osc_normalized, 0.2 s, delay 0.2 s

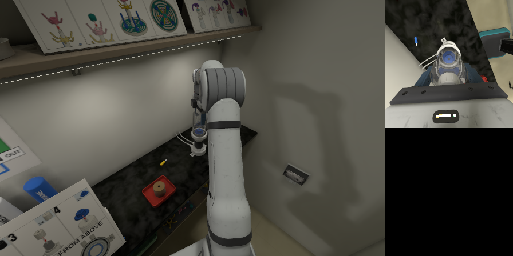R 632 -197 249, 0 0 -100, -100 8 0, 77. Base. Camera 3 116 726, 73 -31 -61, -39 -92 0

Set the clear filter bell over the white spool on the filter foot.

[-0.001, -0.001, -0.154, 0.002, 0.003, 0.222, -0.25, 0.000, 0.000, 0.000]
